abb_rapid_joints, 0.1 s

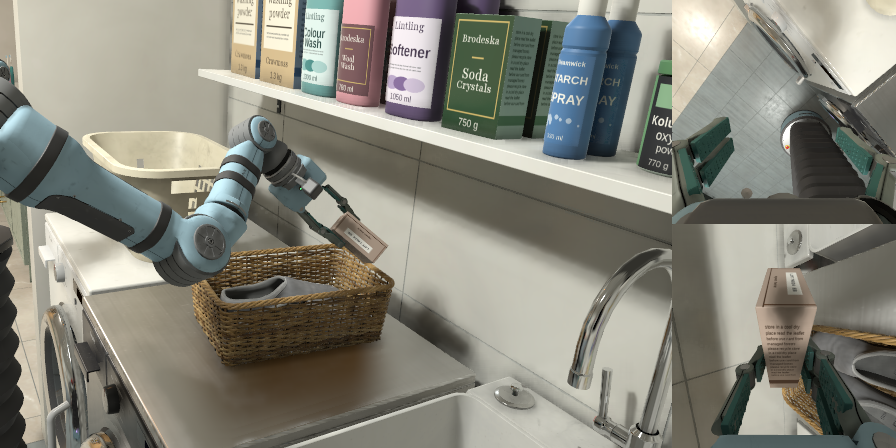R joints 34 40 93 2 -95 -52, 490 -549 248, 41 -61 -68, -45 51 -73, 39. L joints 68 0 46 0 -114 0, 552 212 209, 0 0 -100, 0 -100 0, 120. Torso joints 431. Camera -548 -740 580, 94 18 -30, 21 -97 8
T_ROB_R: MoveAbsJ [33.9,39.9,93.4,2.4,-95.3,-51.5], vmax, fine, tool0;
T_ROB_R: g_MoveTo 38.8;
T_ROB_L: MoveAbsJ [68.3,0.0,45.9,-0.1,-114.2,0.0], vmax, fine, tool0;
T_ROB_L: g_MoveTo 120.0;
Set_torso [430.9];

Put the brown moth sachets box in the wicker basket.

T_ROB_R: MoveAbsJ [35.9,37.4,93.8,1.8,-98.4,-43.9], vmax, fine, tool0;
T_ROB_R: g_MoveTo 35.5;
T_ROB_L: MoveAbsJ [68.2,0.0,46.0,0.0,-114.2,0.0], vmax, fine, tool0;
